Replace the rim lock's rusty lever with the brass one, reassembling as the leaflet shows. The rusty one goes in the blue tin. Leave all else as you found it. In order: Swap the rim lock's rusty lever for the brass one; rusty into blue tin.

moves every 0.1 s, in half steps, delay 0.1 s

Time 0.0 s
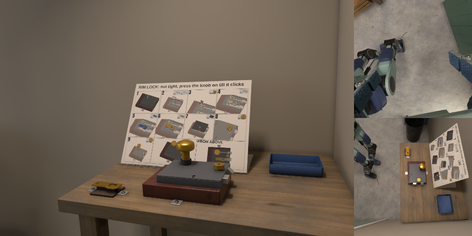C509 R437528298500600500585501447138e367434249

hold
B501499501
B502496503
B504493505
B507489507
B509485510
B511481513
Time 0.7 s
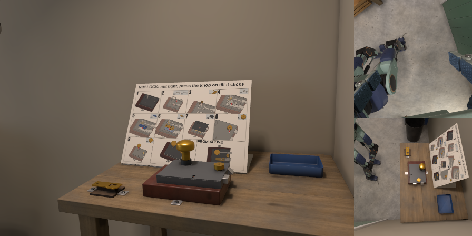C509 R441528299500600500585500448138e374434250

B513478515
B515476517
B516474519
B518471521
B519468522
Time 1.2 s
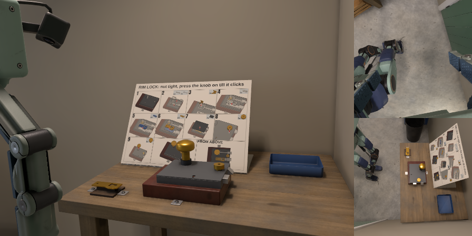C509 R457528305500600500589500454138e394434251

B520467523
B521465525
B522464526
B523463526
B524462526
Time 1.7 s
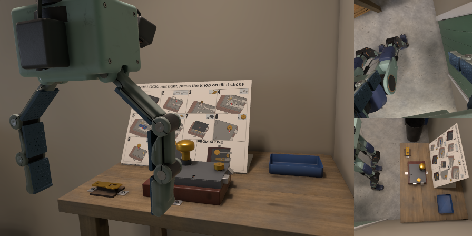C509 R479528315500600500593500462138e422434256

B523462526
B523463526
B523463526
B522464526
B521465525
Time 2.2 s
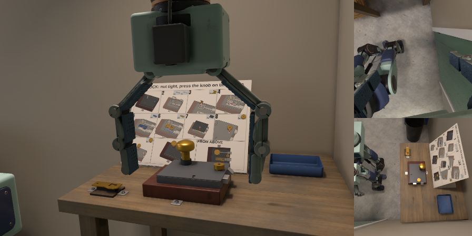C509 R503528329500600500596500472138e452434264

B520467523
B519469522
B518471521
B516473519
B514476516
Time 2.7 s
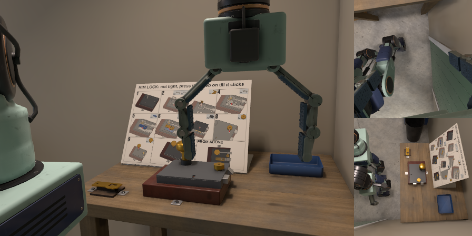C509 R521528342500600500598501480138e475434273

B512479514
B511483513
B509486510
B506489507
B504493505
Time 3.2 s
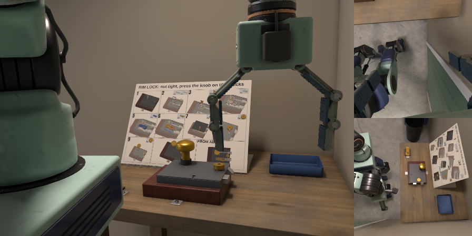C509 R531528350499600500599501485138e487434278

hold
hold
hold
hold
hold
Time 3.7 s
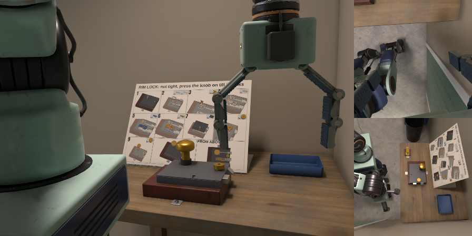C509 R532528351500600500599501485138e488434279

hold
hold
R500496502500502500500
R503488503501506498500
R506478507501510494500
R509470512500512492500e479470517
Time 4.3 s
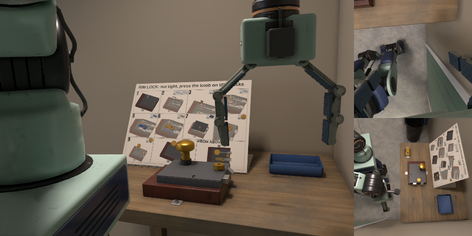C509 R533526352502600501598498481138e486433279

R511460518502516491500e473460523
R510452522504522491500e465456527
R507448529505526488500e459454535
R507442537505528486500e455450544
R505442546504528485500e453448553
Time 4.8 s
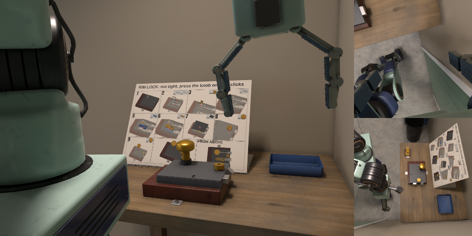C509 R535512359513599502591489460138e476420289

R502444553507528486500e451446561
R497446563507530486500e449448570
R492454570507530486500e451452578
R488464577507530488500e451456586
R483478582508530490500e454464591
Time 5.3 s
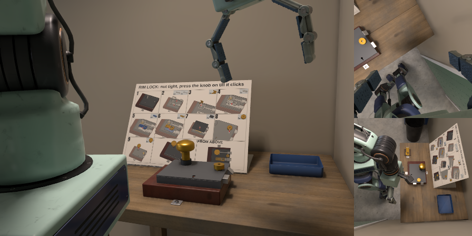C509 R534499377526596502574481435138e463406310

R482492587508530492500e459472596
R478506588509528494500e466478599
R472522589510530498500e471486602
R464536591513534501500e476494605
R456548589514540505500
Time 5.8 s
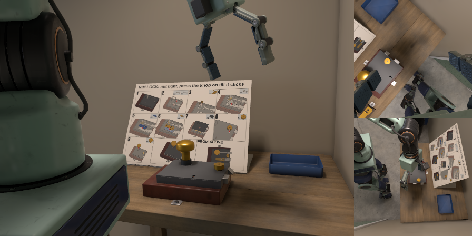C509 R527502401531595500550484415138e454401339

R447558587515550513500
R436564585516556517500e498514593
R432570578515558519500e506518583
R434568565513556521500e511520569
R437564556510550522500e513520561
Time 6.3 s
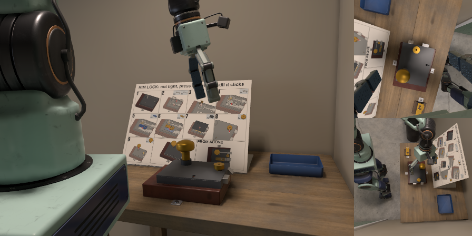C509 R510520423517599499501499400138e454405364

R441558547507544521500e515520552
R449550537506538517500e514518540
R460538528503532514500e513514530
R470526520503522512500
R482516512502514508500
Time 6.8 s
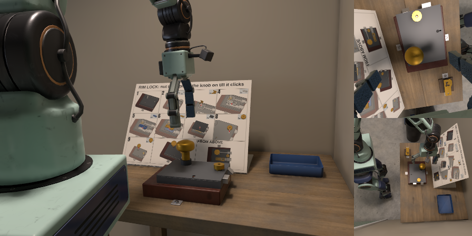C509 R498532433502600499467500406138e457410375

R493508506
hold
hold
hold
hold
R503504495
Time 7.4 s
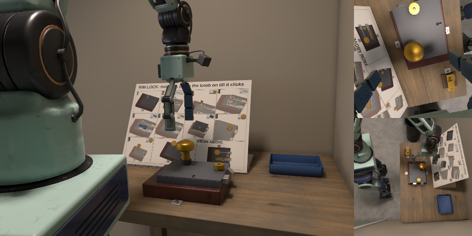C509 R497533433500600500465500406138e457410376

R506510492500500502473
R510518489
R510524489502498500460
R506528490502498500460
R505526495500500500460
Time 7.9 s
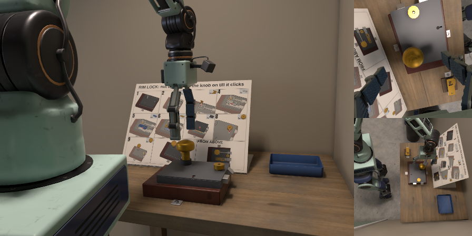C509 R499538431500600501466501406102e459411377

R504526499500500500464
R500524500500500500500
R498522499
R500522500
R500516500
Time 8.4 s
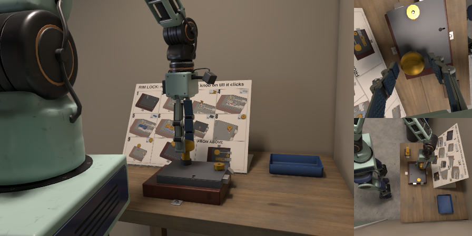C509 R499545431500600500465500406066e461414381

R500510500
hold
R500502500
hold
hold
R500500500500500500469
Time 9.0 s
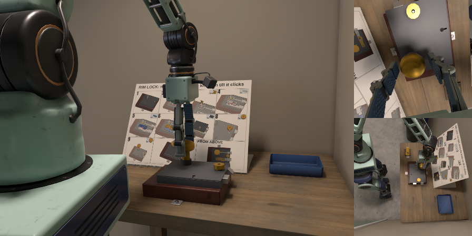C509 R499546431500600500465500406066e461414382

hold
hold
hold
hold
hold
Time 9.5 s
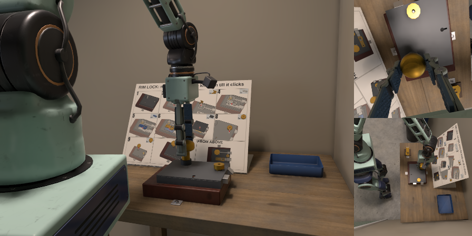C509 R499546431500600501465500406047e461414382

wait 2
R500498500
R500494500
R500486500
R500474498
R500466500
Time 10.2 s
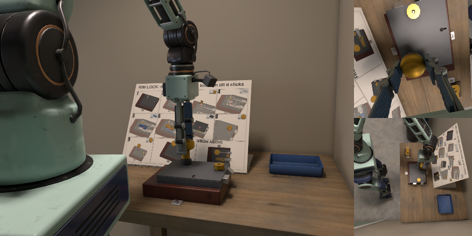C509 R499544431500600501465500406047e460413380

R499462502
R493464504
R483474508
R469498518
R455522525
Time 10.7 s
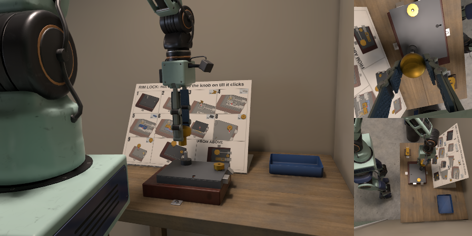C509 R496537433500600501465500406047e458411377

R442544531
R434556534
R432560535
R432558535
R442558531
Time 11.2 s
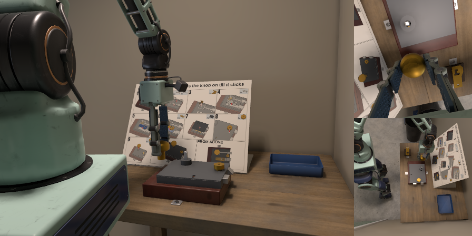C509 R478552442500600500465500406047e452417388

R455556525
R473548515500500500500
R485538508
R493522504
R498510500
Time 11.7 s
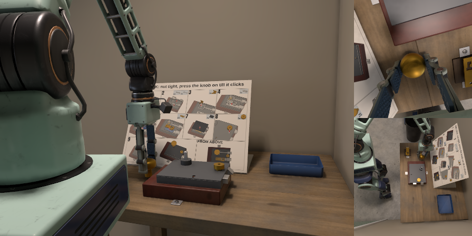C509 R471563446500600499465500406047e450424397

hold
hold
R501502498500500500514
hold
hold
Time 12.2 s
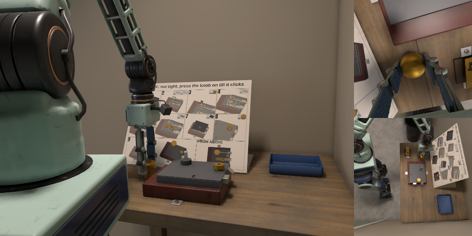C509 R471564446500600500465500406055e450424397

hold
hold
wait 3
R500494500
R500484500
R500470500
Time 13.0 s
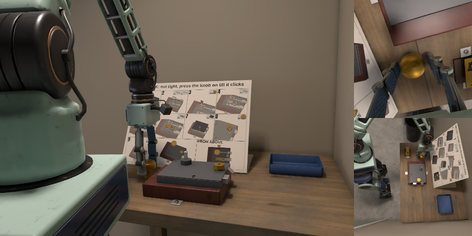C509 R471562446500600500465500406061e450423396

R500458500
R500452500
R504448499498504500495
R518452489498514500500
R534458479500526500490
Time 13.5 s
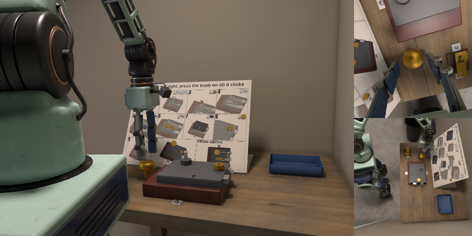C509 R473549445500600500461500408056e449417388

R554468466500542500500
R572476458500556500496
R583482451498564500500
R588484446498568500495
R588484446500568498500
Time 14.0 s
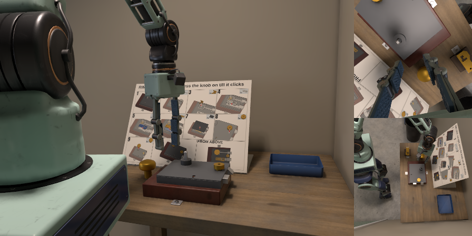C509 R492543433499600500420499440042e453413382

R586484448500566498496
R586484448498566500500
R583488451498564500500e528502497
R572500456500556498500e528506504
R558514466500544498500
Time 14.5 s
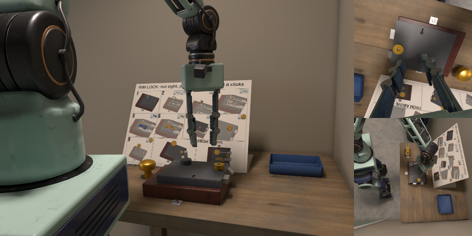C509 R515540419499600500400499497038e460413381

R532530480500526498500
R516540490500512498500
R505536495
R502522500500500500500
R500510502
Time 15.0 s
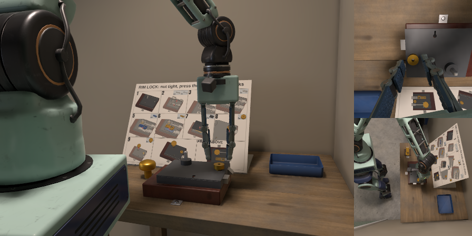C509 R520548416499600500400499510038e464417386

hold
R498500500
hold
hold
hold
R500506500
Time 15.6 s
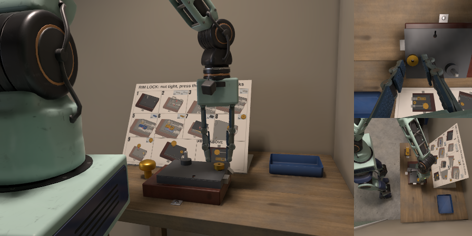C509 R520548416500600500400500510038e464418386

R502514500
R502520500
R500522500
R500518500
R500510500
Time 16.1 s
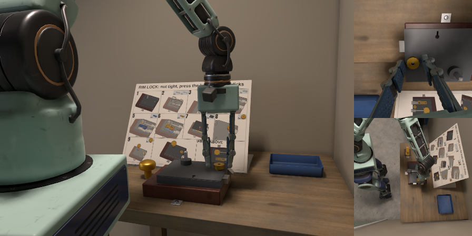C509 R520553416500600500400500510038e466420389

R500504500
hold
hold
R500500500500500500476
hold
hold
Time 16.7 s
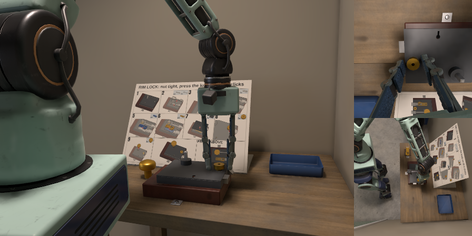C509 R520554416500600500400500510031e466420389

hold
hold
hold
hold
hold
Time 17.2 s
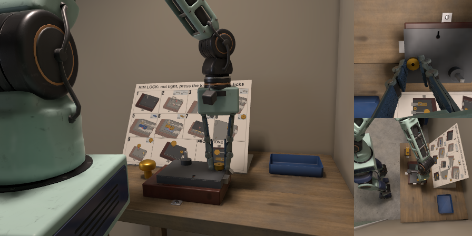C509 R520554416499600500400499510025e466420389

R500498500500456500500
R500498500500410500500
R500496500500394500500
R500494500500394500500
R500494500500394500500
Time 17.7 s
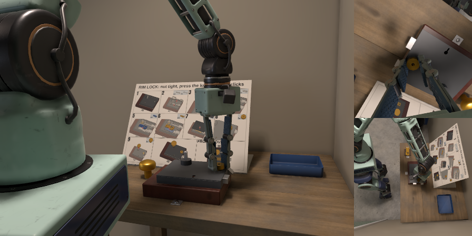C509 R520554416500600500420500440025e471418385

R500494500500394500500
R500494500500396502500
R500494500500396502500
R500494500500396502500
R500494500500394500500
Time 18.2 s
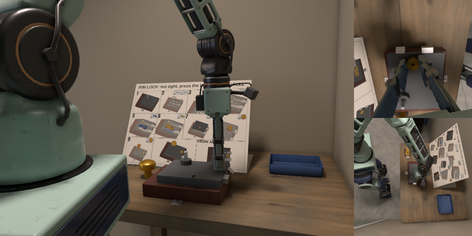C509 R520554416500600500508500400025e477417379

R500494500500396500500
R500494500500394502500
R500494500500392502500
R500494500500394500500
R500494500500394500500
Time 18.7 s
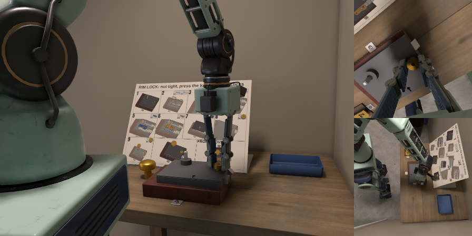C509 R520553416500600500588500453025e483416373

R500494500500394500500
R500494500500396500500
R500494500500396502500e528502471
R502494500500396502500
R502494500500394502500
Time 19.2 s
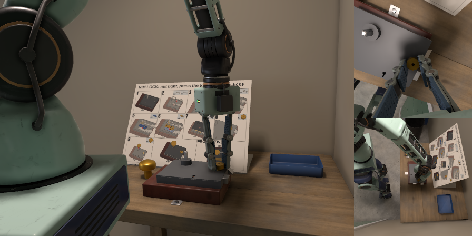C509 R520553416500600500587500550025e490417367

R502494500500396500500
R502494500500396500500
R502494500500394500500
R502494500500394502500
R502494500500396502500
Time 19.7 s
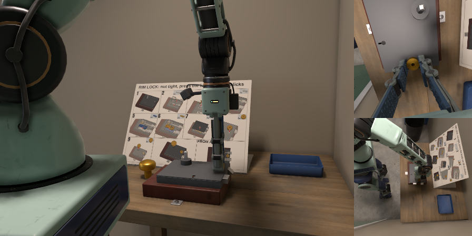C509 R520553416500600500505500600025e497419361

R502494500500402500500
R502494500502438500500
R502494500502478500500
hold
hold
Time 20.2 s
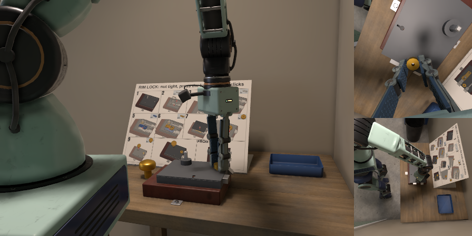C509 R520553416500600500458500591025e500421358

R502494500500502500510
hold
hold
hold
R498502500500524500500
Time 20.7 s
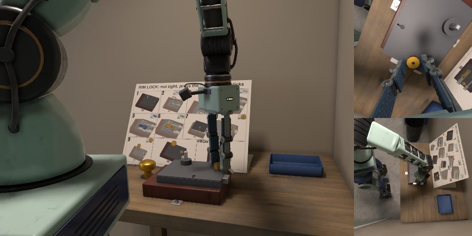C509 R520553416500600500458500591035e500421357

R498502500500566500500
R498500500500596500500
R500500498500606500500
R500500500500606500500
R500500500500606500500
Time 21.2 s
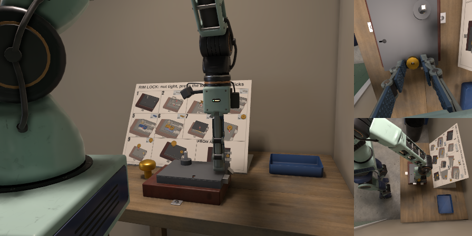C509 R520553416500600501540500592035e494418363

R500500500500604500500
R500500500500604500500
R500502500498606500500
R498502500498606500500
R500500500500604500500
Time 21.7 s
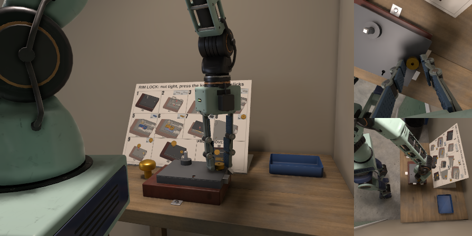C509 R520553416500600500599500516035e487417369

R500500498500608500500e481496517
R500500500500606500500
R500500500500606500500
R500500500500606500500
R500500500498606500500
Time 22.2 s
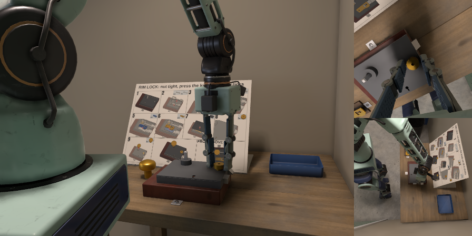C509 R520553416500600501566500425035e481416374

R500500500498606500500
R500500500500606498500
R500502500500606498500
R500502500500606500500
R500500500500606500500
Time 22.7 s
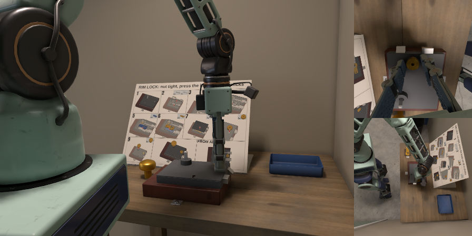C509 R520553416500600500472500404035e475417381

R500500498500606500500
R498500500500604500500
R500502500500604500500
R500502500500606500500e478508520
R500502500498606500500
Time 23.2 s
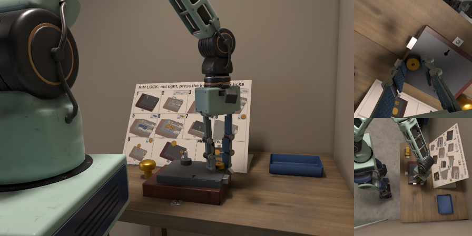C509 R520553416500600500404500473035e468419387

R500500500498580500500
R500500502500538498500
hold
hold
hold
R500500500500500500479
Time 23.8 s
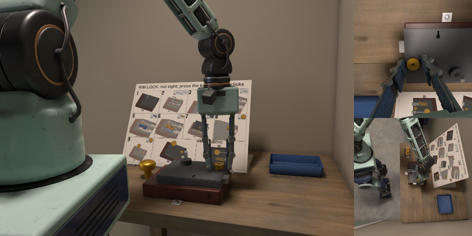C509 R520553416500600500400500510035e465420390

hold
hold
hold
hold
hold
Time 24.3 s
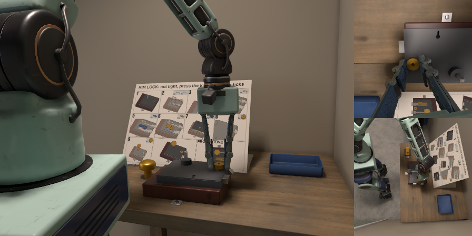C509 R520553416500600500400500510025e465420390

R500498500500476500500
R500498500500432500500
R500496498500402500500
R500494498500394500500
R500494498500394500500
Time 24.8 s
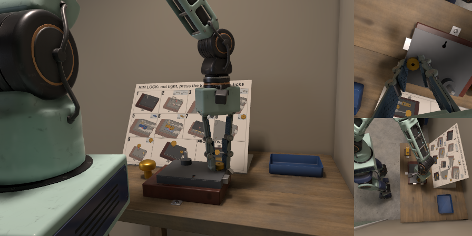C509 R520553416500600500410500457025e469418385

R500494500500394500500
R500494500500394502500
R500494498500394502500
R500494498500394500500
R500494498500394500500
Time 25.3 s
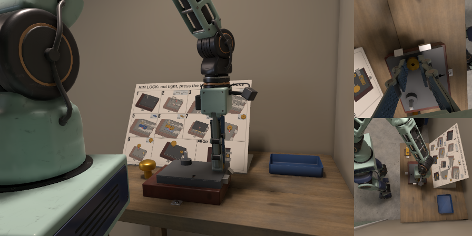C509 R520553416500600500487500401025e476417379

R500494498500394500500
R500494498500396500500
R500494498500396500500
R500494498500394500500
R500494498498392500500
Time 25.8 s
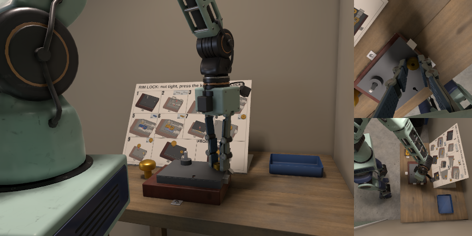C509 R520553416501600500577500436025e482416374

R500494498498392500500e528500473
R500494498500394500500
R500494498500396502500
R500494498500396502500
R500494498500394500500
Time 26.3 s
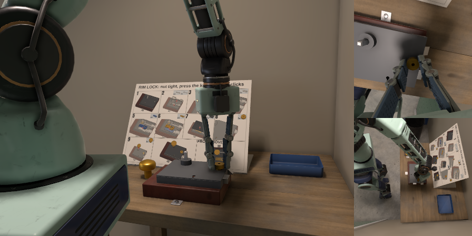C509 R520553416500600500595499531025e489417367

R500494498500392500500
R500494498500394500500
R500494498500394500500
R500494498500394500500
R500494498500394500500
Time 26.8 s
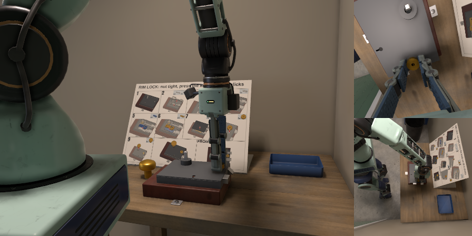C509 R520553416500600501525499597025e496419361

R500494498500394500500
R500494498500418500500
R500494500500462500500
hold
hold
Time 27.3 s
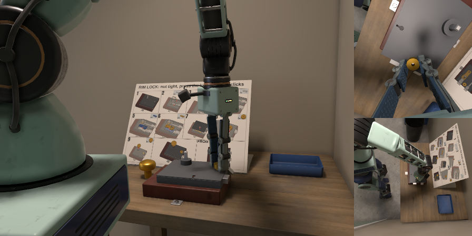C509 R520553416500600501458499591025e500421357

R500494500500500500510
hold
hold
R501494496
R497498497498508500500
